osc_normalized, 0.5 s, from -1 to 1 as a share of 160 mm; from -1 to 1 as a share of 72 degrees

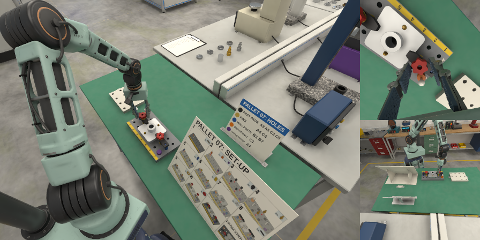R 463 198 956, 0 0 -100, -52 85 0, 45. Base. Camera 11 -274 1655, 56 31 -77, 47 -88 -2

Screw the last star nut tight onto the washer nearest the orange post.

[0.000, 0.000, 0.000, -0.003, -0.001, 0.792, 0.34, 0.000, 0.000, 0.000]
